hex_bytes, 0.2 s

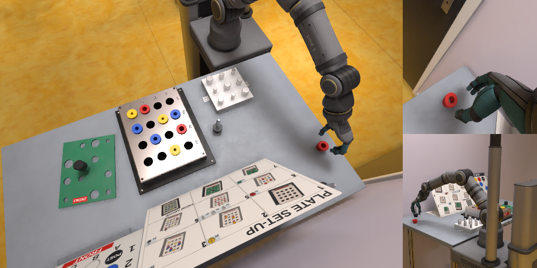R 393 595 214, 0 100 0, 49 0 -87, 46, tips 12 10 104, 18 68 105, 3 68 105. Base. Camera 660, -1 93 37, 100 1 0

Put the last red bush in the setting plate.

82381883F8077FB7EF6E6800800800800800800800800800800800800
